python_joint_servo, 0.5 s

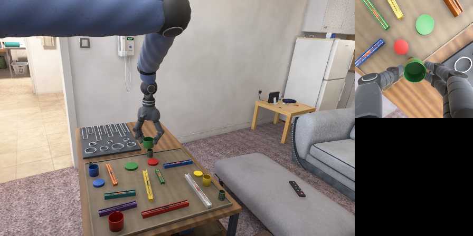R joints 98 39 -123 92 -62 5 43, 804 -308 102, -1 -1 -100, -18 98 -1, 47, tips 0 -35 176, 15 34 178, -15 35 178. Torso joints 795. Base. Camera -41 -923 616, 82 45 -35, 49 -87 5
arm.servo_j([1.706, 0.678, -2.146, 1.611, -1.088, 0.080, 0.745])
arm.gripper.move(0.047)
arm.move_thumb(0.000, -0.035, 0.176)
arm.move_index(0.015, 0.034, 0.178)
arm.move_middle(-0.015, 0.035, 0.178)
torso.move(0.795)
base.move(0.000, 0.000, 0.000)

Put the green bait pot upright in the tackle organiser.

arm.servo_j([1.676, 0.550, -2.107, 1.666, -1.095, 0.056, 0.765])
arm.gripper.move(0.032)
arm.move_thumb(0.000, -0.024, 0.174)
arm.move_index(0.015, 0.026, 0.176)
arm.move_middle(-0.015, 0.026, 0.176)
torso.move(0.800)
